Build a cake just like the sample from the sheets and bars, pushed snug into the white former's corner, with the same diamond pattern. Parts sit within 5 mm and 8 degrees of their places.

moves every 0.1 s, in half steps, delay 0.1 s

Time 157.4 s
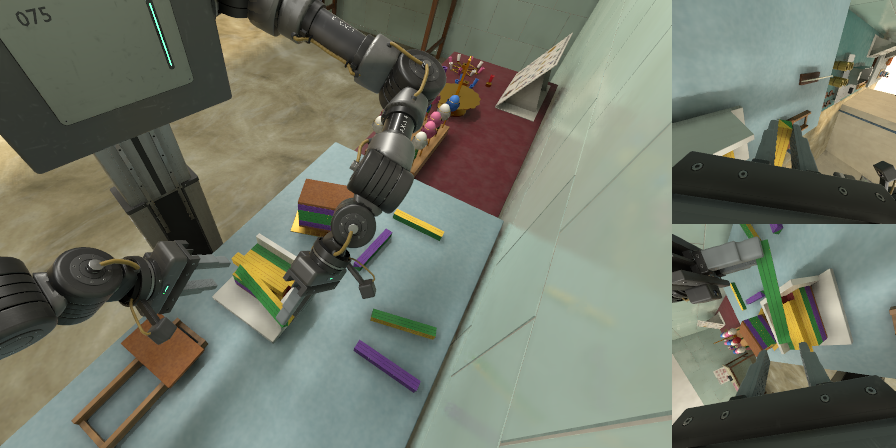C552 R452635320552570549449571452042e369575246 L482645302448571452448429452018e538582393

hold
R516520515
R529540528
R532544531
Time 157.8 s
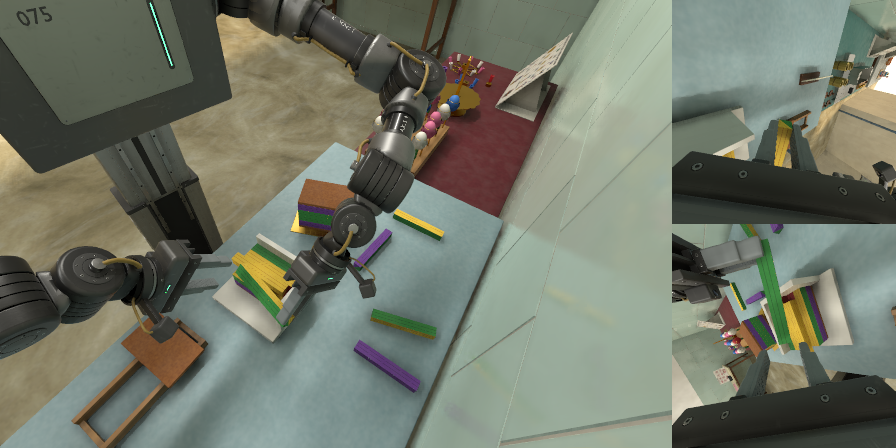C552 R453636321552570549449571452042e371576246 L482645302448571452448429452018e538582393

R527536526
R519524518
R509514511500502500474 L499498501
hold
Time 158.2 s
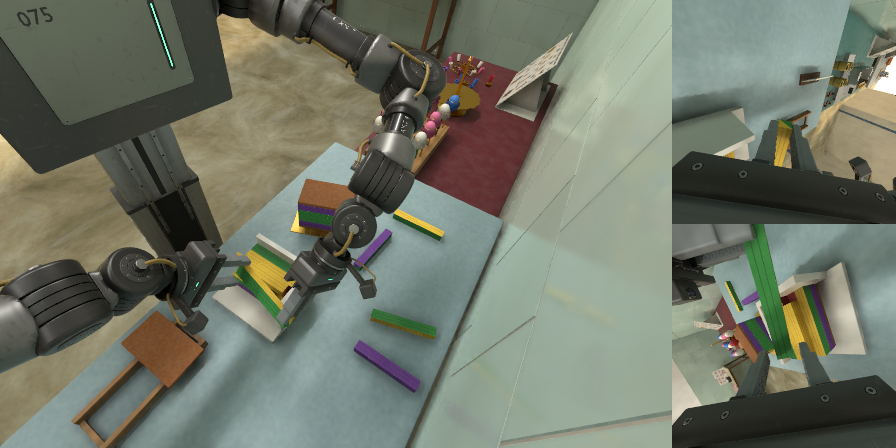C552 R459644327551571549449571452042e378584250 L482645302448571452448429452018e538582393

R500502500
hold
hold
hold
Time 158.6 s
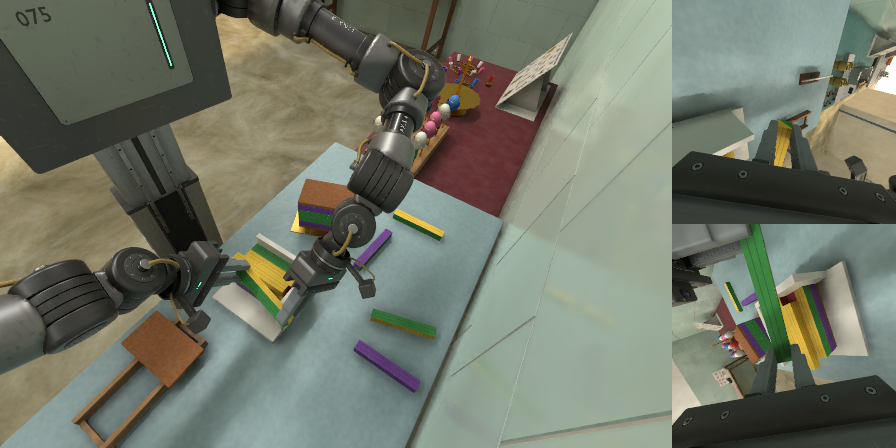C552 R459645327552570548448571452019e379585250 L482645302448571452448429452018e538582393

L499500501500500500521
hold
hold
hold
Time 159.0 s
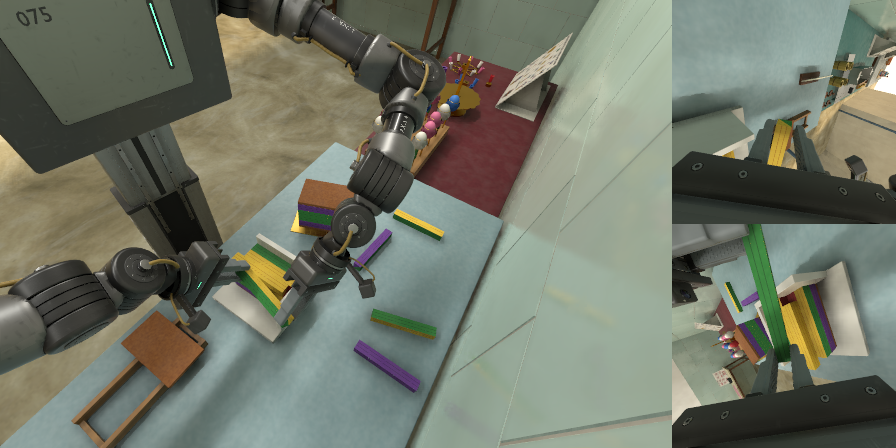C552 R459645327552570548448571452018e379585250 L482645302448571452448429452035e538582393

L503496503
L513482512
R497500503497498500500 L523468522
R486504514492496506500 L529458528
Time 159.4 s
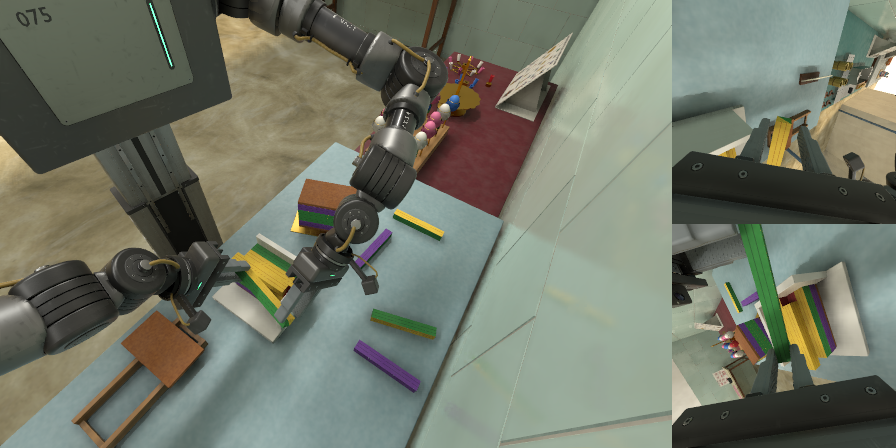C552 R459645327552571548448571452018e379584250 L483642304448571452448429452039e539581394

R471510527482496513500e555474506 L532462533500502497500
R457516539469492523500 L538490545498512487500
R450520543458488532500 L543524559497524475503e515474528
R447524543453484538500 L551544574496540458500e515466525
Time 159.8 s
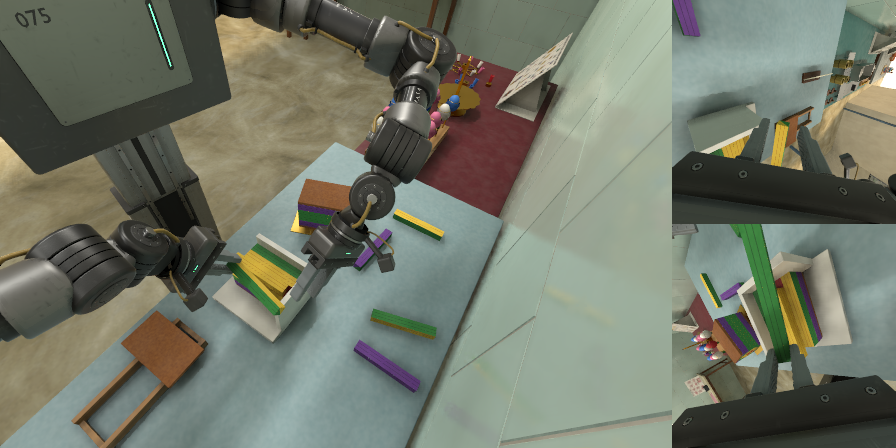C552 R452648333540583538443555439018e390580252 L490638312451574454441433456039e543576402

R448526539450484540500 L558548581496552449500e513462521
R450532538451484542500 L555548581499560446500
R454536536458484538500 L551544574502562446500
R469540529471488527500 L548544571505566449500
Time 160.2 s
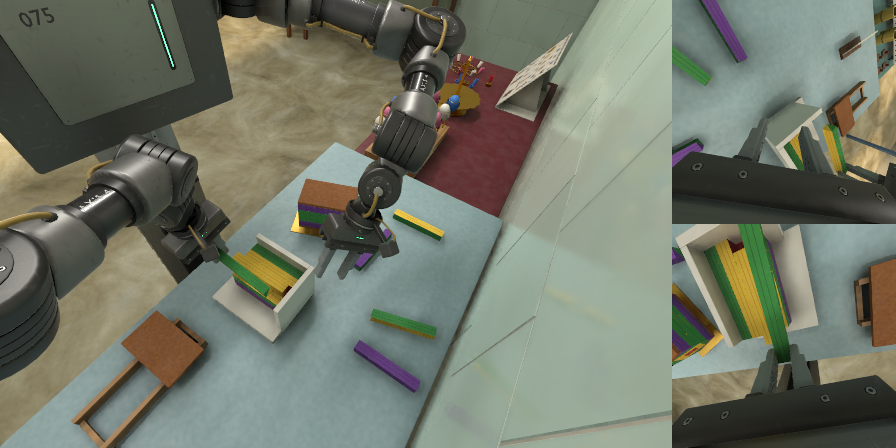C552 R442654342510599510441515421018e428566273 L503648328465588468410459487042e546569406

R486538517483494514500 L547542570509568453500
R496524507493498507500 L549546570513570457500
R499510501 L551552571516570460500
L552560573518566467500
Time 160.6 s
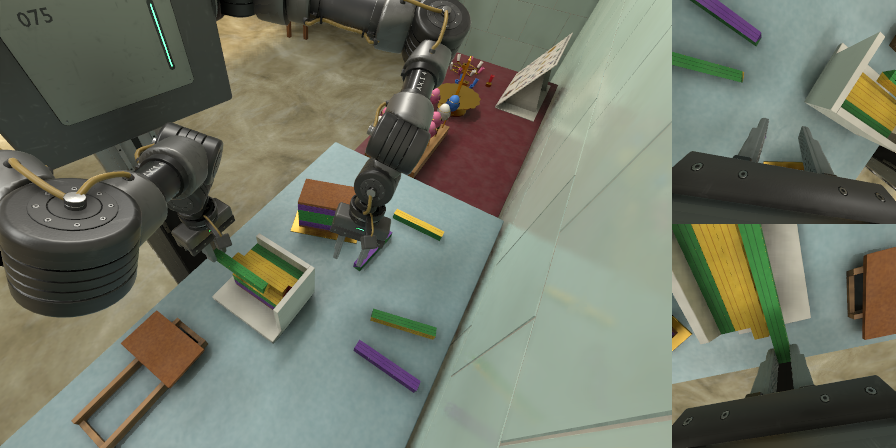C552 R439660345500600500444500417018e440568289 L513658343485598486406490533042e546564404

L548564568518558473500e494508480
L531558546514538483500
L513544521506518491500
L503524506503504497500
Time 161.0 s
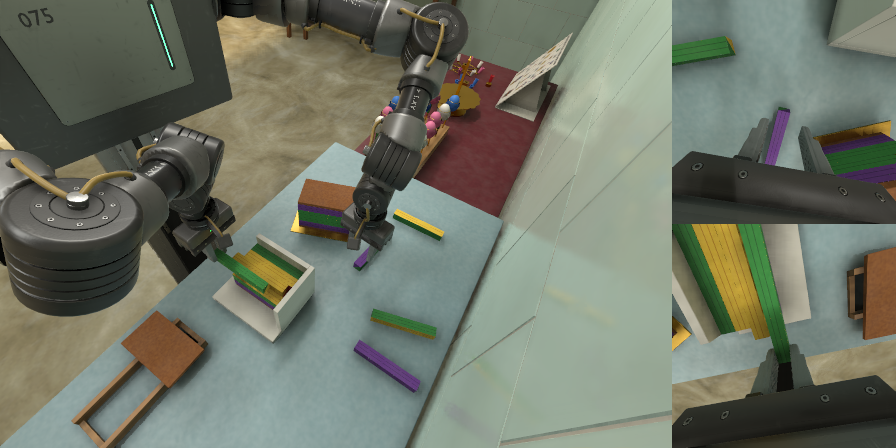C552 R439660346499600500444500417018e440568290 L522670355499600500423500564042e545566401

L500508500
hold
hold
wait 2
R500500497 L499498499
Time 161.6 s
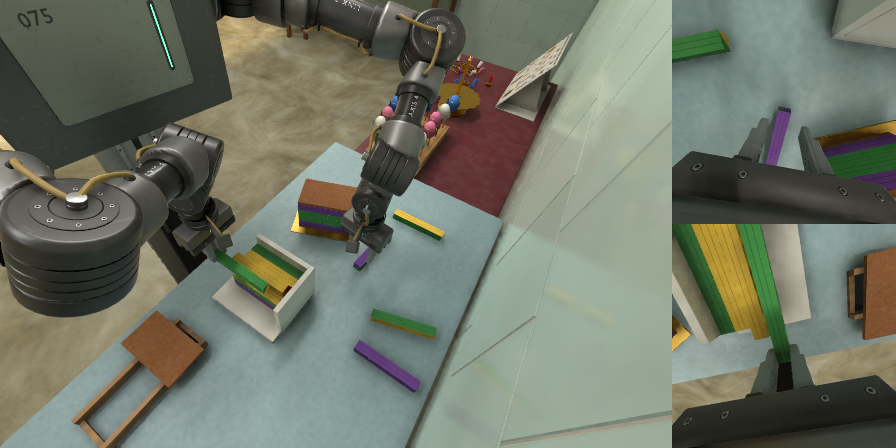C552 R439660345500600500444500417018e440568290 L522673356500600500423500564042e544568400

R499500496 L499498496
R499500496
L499500499
hold
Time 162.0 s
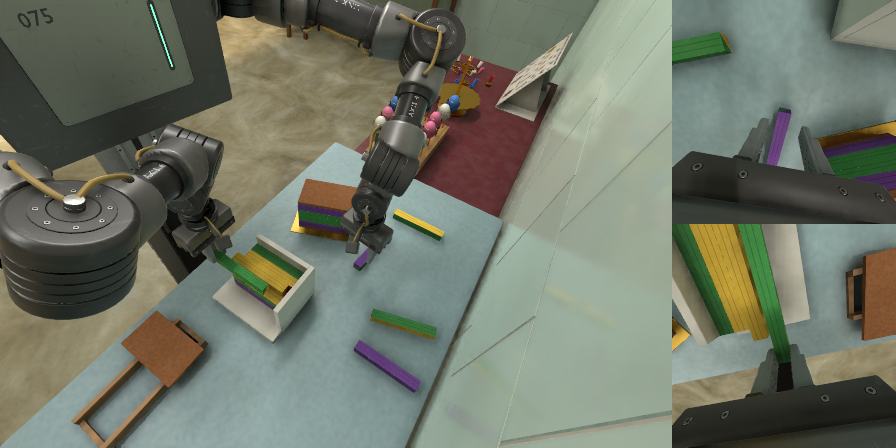C552 R439661345500600500444500417018e440568289 L522672355500600500423500564042e544568400

hold
R503512503
R506526503
R507530504
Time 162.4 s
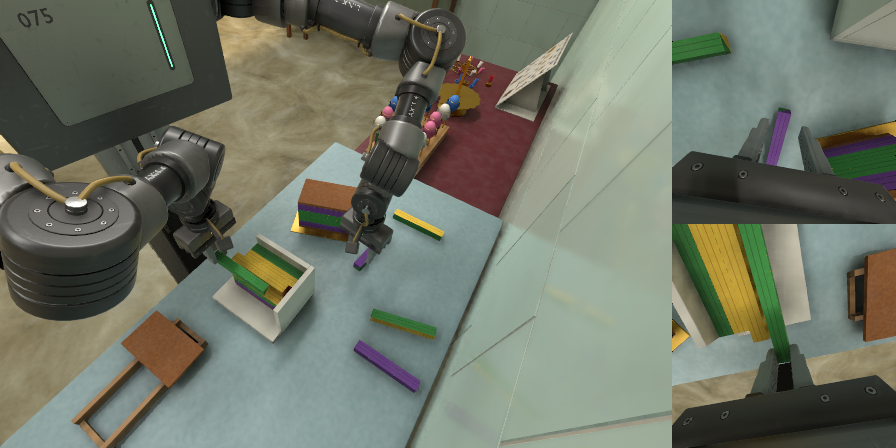C552 R440662345500600500444500417018e440569289 L522672355500600500423500564042e544568400

R506526503
R506520503
R507512501
R513504496
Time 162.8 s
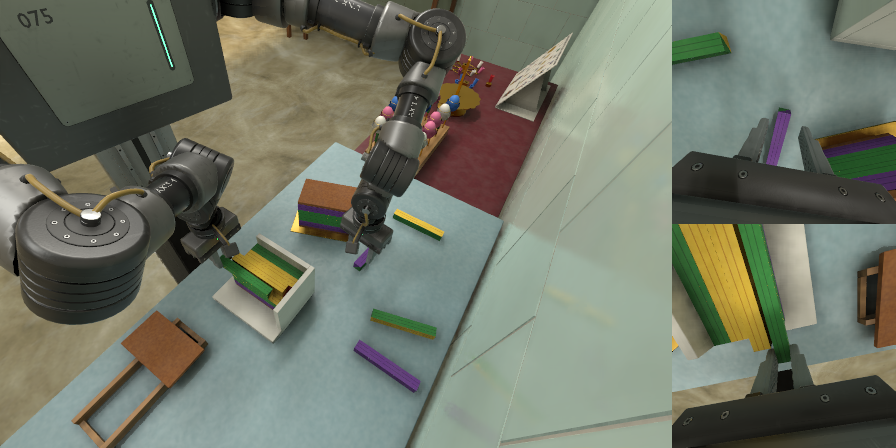C552 R441667346499600500444500417018e439574290 L522672355500600500423500564042e544568400

R518500490 L500504500
R521500487 L500526500
R521500487 L500548500
R515500490 L500552500
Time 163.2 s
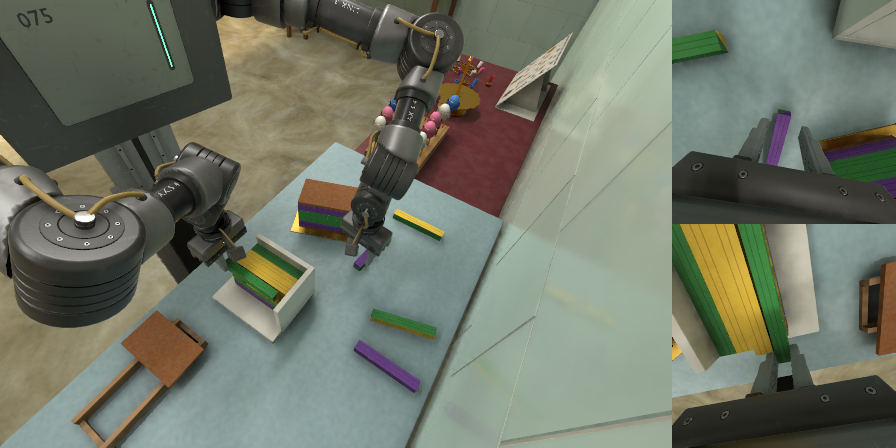C552 R445668343500600500444500417018e438574289 L522676355500600500423500564042e544569399

L501544499
R500500500 L500530500
R496500501499500499518 L500518500499500499473
L500508500
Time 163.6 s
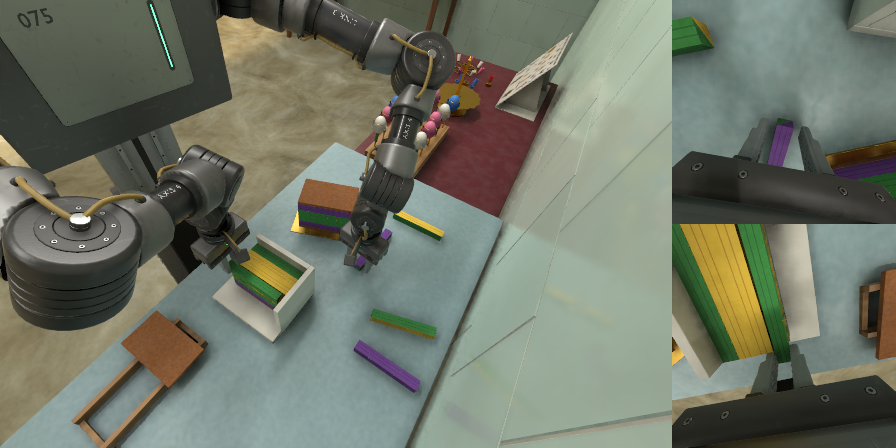C552 R446668343500600500444500417018e438573288 L522684355500600500423500564042e542576398

R499500501500500500500
hold
hold
hold
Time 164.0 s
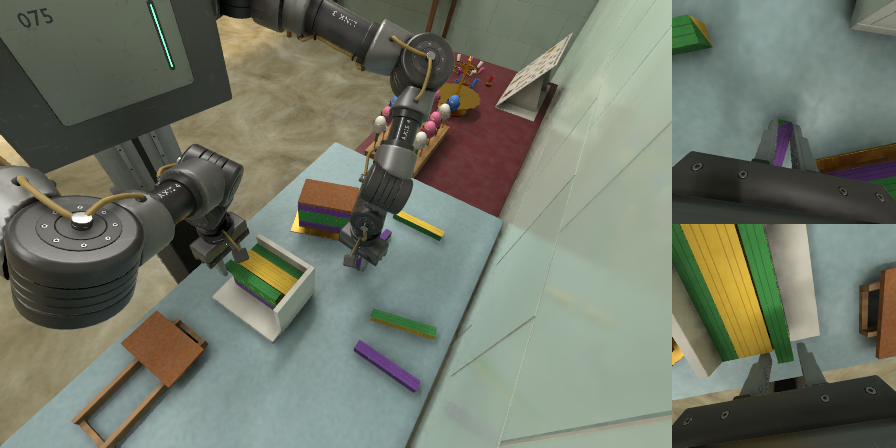C552 R446668343500600500444500417036e438573289 L522685355500600500423500564018e542577398

R496500501
R485500510
R473500519
R476498522
R488498521
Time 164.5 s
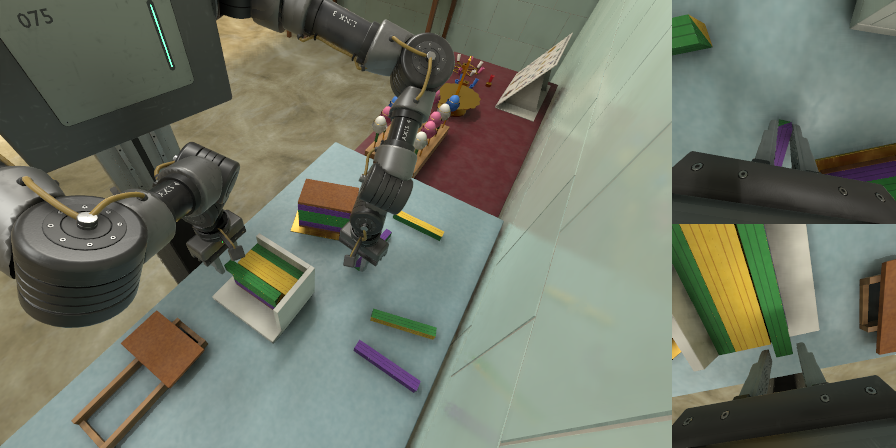C552 R443668345500600500444500417036e439574290 L522685355500600500423500564018e542577398

R503500523
R516500524
R524500509
R528500491
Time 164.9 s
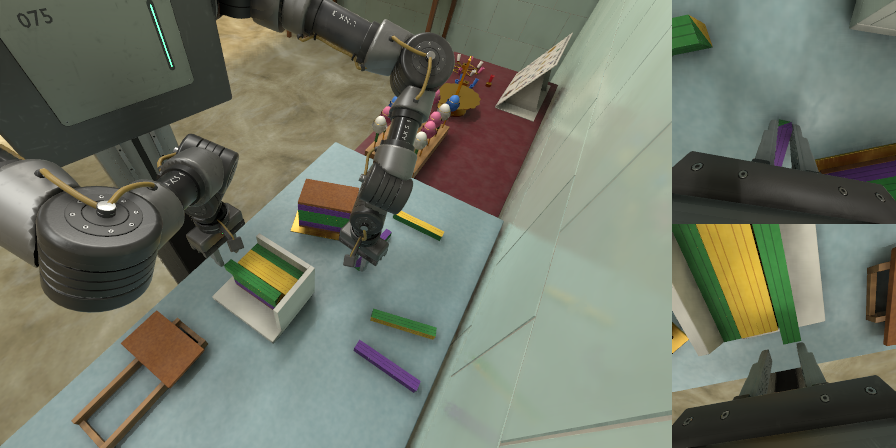C552 R443668349500600500444500417036e441575294 L522685355500600500423500564018e542577398

R525500483
R520500486e498488490 L499496499
R513500490 L499478499
R507500496 L497454500500502500500
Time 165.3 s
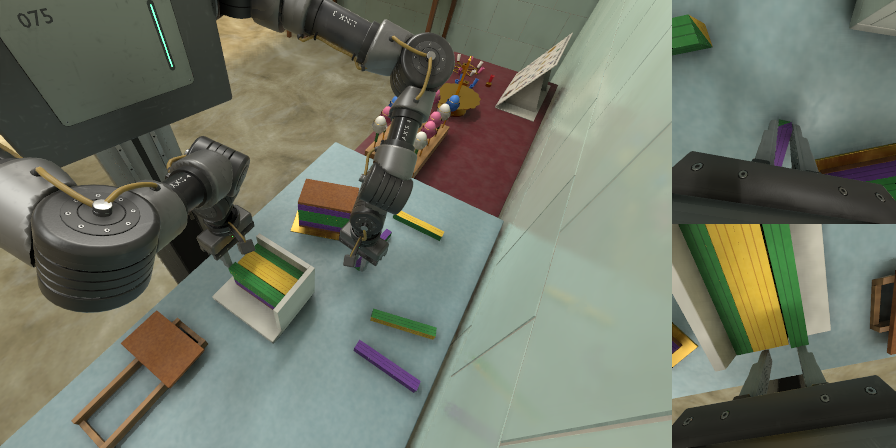C552 R448668347500600500444500417036e441574293 L522685355500600500423500564018e542576398

R500498500 L487420502500512500500
R496494501 L470394499500526500500
R492472503 L439392497501544501500
R486448497 L411406497501562501500
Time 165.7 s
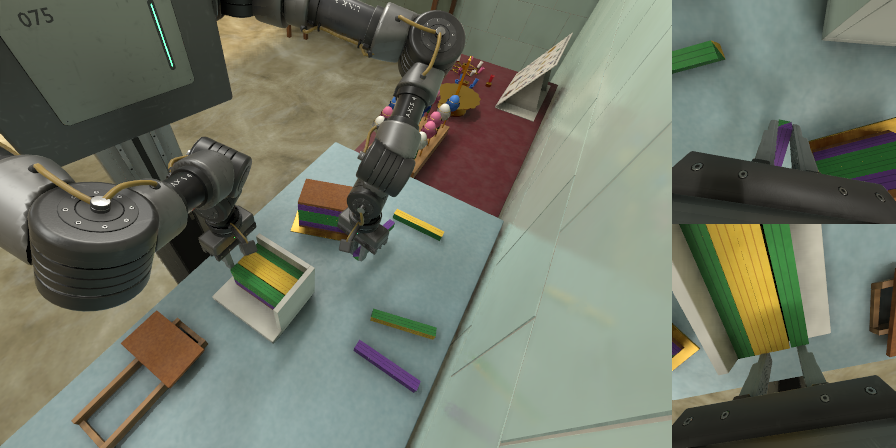C552 R449667347500600500444500417036e441573293 L519670355500600499429501571018e544566399

R471428469e498420470 L387430496501574499500e480450428
R454424439500502500506e481404445 L373452497501582499500
R442442411500506500500e453426413 L364468497503586500500
R436468391501508501500e425460394 L363476495501586501500
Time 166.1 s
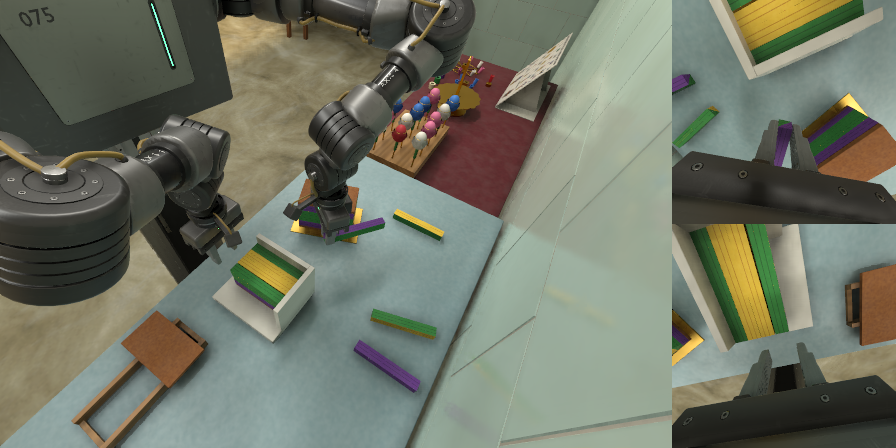C552 R445656343500600500444500417036e440559287 L501655355501600499466501594018e540556386

R436490382501510501500e405482386 L364480494501582501500
R437500381500512500500e389494390 L363482495501578501500e394488373
R437504384500514500500e378494399 L371494498500564500500e383484379
R437504384499514501500 L385508503500550500500e385500400
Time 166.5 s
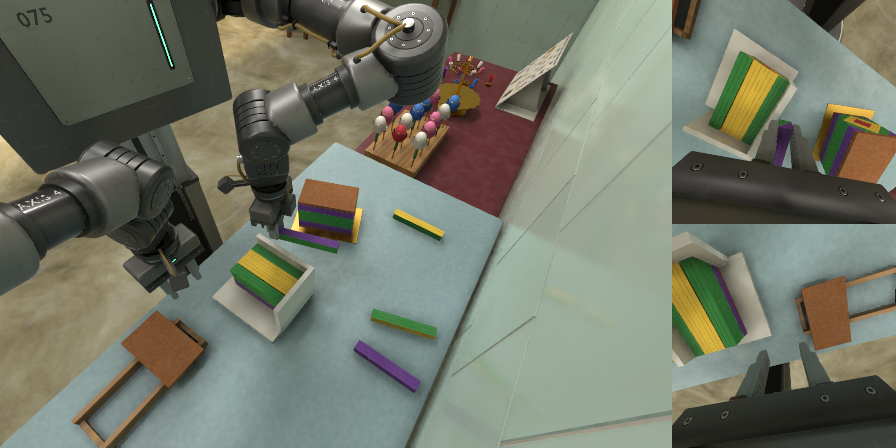C552 R430650318500600500438501422042e420553264 L469650354500600500533500594018e523554360

R437504384499512501500 L428524508501532499500e425526442
R441504385500512500500 L472532509500514500500
R446504392500512500500 L497526506
R452502403499508501500
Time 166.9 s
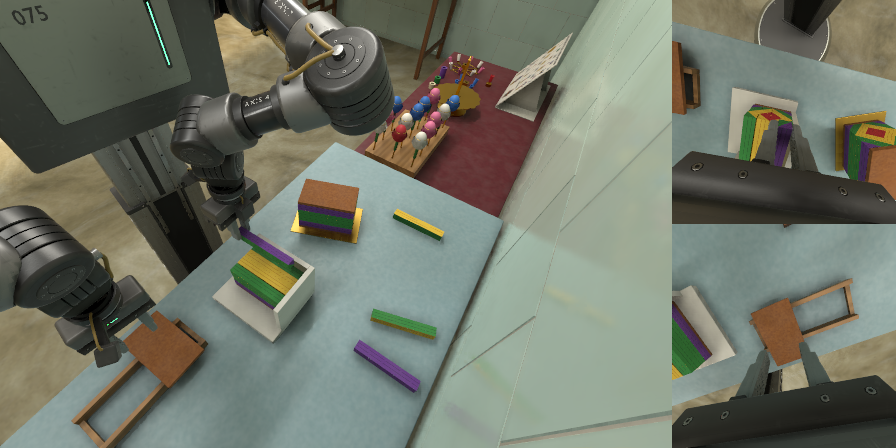C552 R416651293500600500430501428042e389551247 L452654355501600500556500583018e506558347

R462502424499506501500 L504500501500500500500
R474502450
R487500476 L499498501
hold
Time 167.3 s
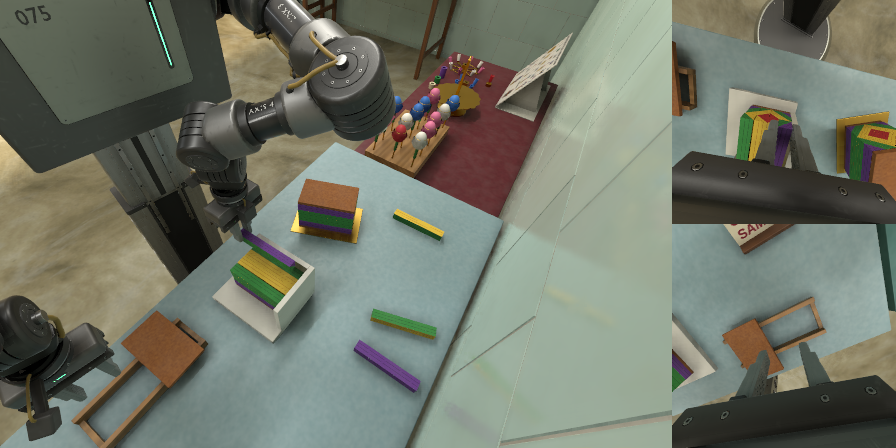C552 R407651277500600500427500432042e368551243 L453655356500600500556500583018e506560347

hold
hold
hold
hold
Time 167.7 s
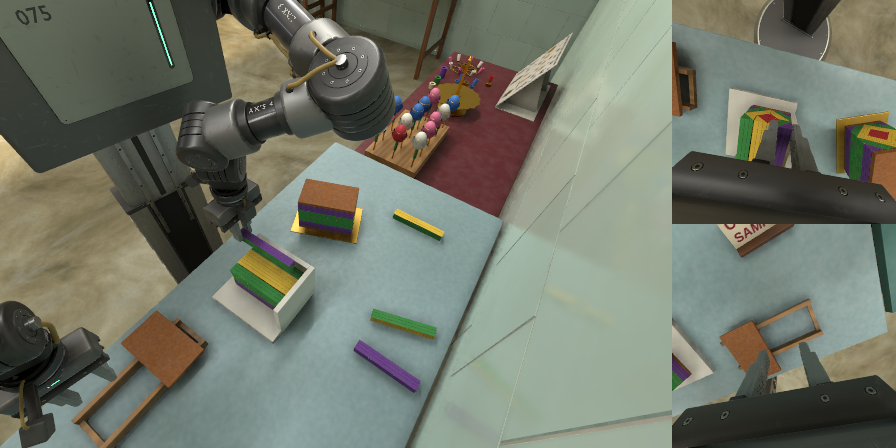C552 R407651276500600500427500432042e367551243 L453655356500600500556500583018e506560347

L503514500
L507528501
L507532504
L507526504
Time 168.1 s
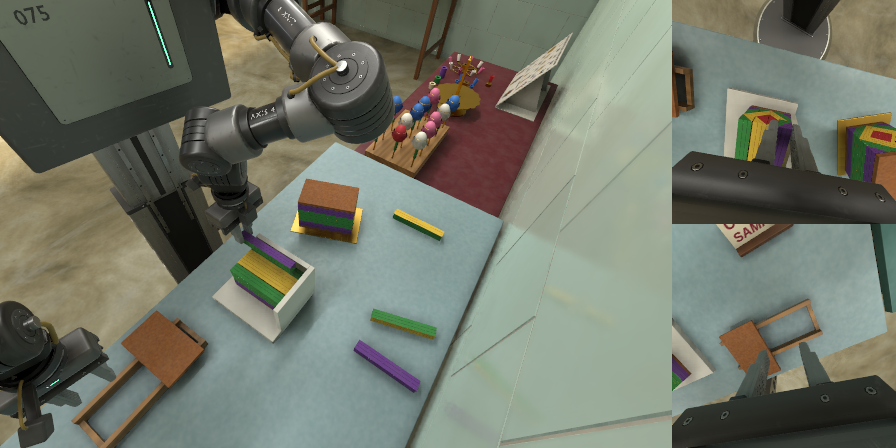C552 R407651276500600500427500432042e367551243 L453658356500600500556500583018e507562348

L504518504
L503512503500500500513
hold
hold
